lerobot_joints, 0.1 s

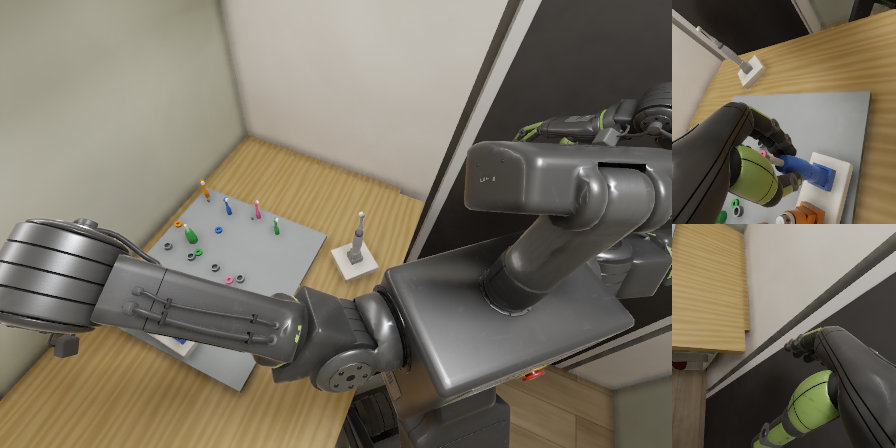R joints 68 105 -27 136 -69 79 -156, 284 -318 350, 1 0 -100, 96 29 0, 96, tips 15 -12 123, 21 106 124, 4 106 125, -13 107 122, -28 104 102. L joints -20 132 -45 92 5 70 31, 253 507 158, 0 1 -100, 0 100 1, 15, tips 16 -28 124, 23 -57 124, 7 -58 126, -10 -43 56, -22 -42 51. Torso joints 419. Base. Camera -83 285 848, 54 -22 -81, -31 -95 5
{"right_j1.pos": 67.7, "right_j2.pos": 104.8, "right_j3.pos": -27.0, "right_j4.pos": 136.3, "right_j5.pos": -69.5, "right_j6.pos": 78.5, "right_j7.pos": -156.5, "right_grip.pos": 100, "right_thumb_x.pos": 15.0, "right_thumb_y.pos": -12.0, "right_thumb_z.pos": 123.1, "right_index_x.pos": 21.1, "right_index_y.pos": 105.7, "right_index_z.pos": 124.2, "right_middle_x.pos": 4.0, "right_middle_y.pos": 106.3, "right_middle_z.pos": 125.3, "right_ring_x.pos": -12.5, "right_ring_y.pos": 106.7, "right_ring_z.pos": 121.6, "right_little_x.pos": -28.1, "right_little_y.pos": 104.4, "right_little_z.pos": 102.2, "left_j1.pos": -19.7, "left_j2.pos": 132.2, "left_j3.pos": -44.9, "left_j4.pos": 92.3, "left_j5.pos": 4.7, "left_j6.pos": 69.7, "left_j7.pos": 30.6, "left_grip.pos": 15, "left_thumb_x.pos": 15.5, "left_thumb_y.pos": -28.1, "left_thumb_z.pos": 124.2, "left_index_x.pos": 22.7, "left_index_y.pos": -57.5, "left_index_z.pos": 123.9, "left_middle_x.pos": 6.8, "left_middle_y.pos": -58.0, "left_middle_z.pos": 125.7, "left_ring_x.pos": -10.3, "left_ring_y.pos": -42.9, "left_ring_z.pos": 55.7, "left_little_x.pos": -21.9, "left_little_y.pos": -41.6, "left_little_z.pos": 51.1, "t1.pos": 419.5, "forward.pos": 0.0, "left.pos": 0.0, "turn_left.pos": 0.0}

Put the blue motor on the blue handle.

{"right_j1.pos": 67.5, "right_j2.pos": 104.6, "right_j3.pos": -26.6, "right_j4.pos": 136.2, "right_j5.pos": -69.4, "right_j6.pos": 78.9, "right_j7.pos": -156.4, "right_grip.pos": 100, "right_thumb_x.pos": 14.9, "right_thumb_y.pos": -12.0, "right_thumb_z.pos": 123.1, "right_index_x.pos": 21.1, "right_index_y.pos": 105.6, "right_index_z.pos": 124.3, "right_middle_x.pos": 3.9, "right_middle_y.pos": 106.3, "right_middle_z.pos": 125.3, "right_ring_x.pos": -12.6, "right_ring_y.pos": 106.7, "right_ring_z.pos": 121.6, "right_little_x.pos": -28.2, "right_little_y.pos": 104.3, "right_little_z.pos": 102.2, "left_j1.pos": -26.2, "left_j2.pos": 132.7, "left_j3.pos": -35.5, "left_j4.pos": 89.3, "left_j5.pos": -8.5, "left_j6.pos": 76.5, "left_j7.pos": 18.3, "left_grip.pos": 0, "left_thumb_x.pos": 15.5, "left_thumb_y.pos": -51.2, "left_thumb_z.pos": 116.3, "left_index_x.pos": 21.9, "left_index_y.pos": -53.0, "left_index_z.pos": 122.2, "left_middle_x.pos": 5.2, "left_middle_y.pos": -41.7, "left_middle_z.pos": 117.5, "left_ring_x.pos": -10.4, "left_ring_y.pos": -43.2, "left_ring_z.pos": 55.3, "left_little_x.pos": -21.5, "left_little_y.pos": -41.6, "left_little_z.pos": 51.1, "t1.pos": 418.7, "forward.pos": 0.0, "left.pos": 0.0, "turn_left.pos": 0.0}
